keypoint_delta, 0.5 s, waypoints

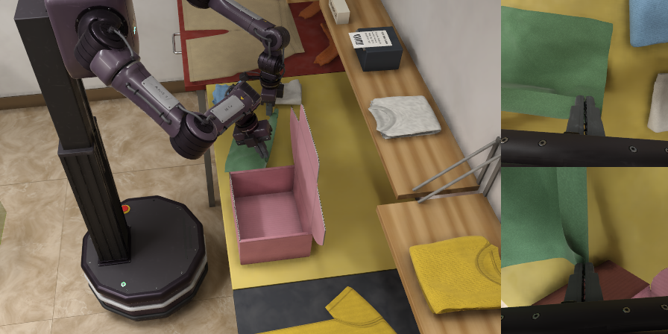R 32 1289 1192, 37 93 -6, 92 -38 -14, 2. L 54 1290 1390, -1 100 0, 16 0 99, 2. Base. Camera 1397, -1 75 66, 100 1 0

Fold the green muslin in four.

R489507502503500499511495498 L492504501501500497502500506 B500500500
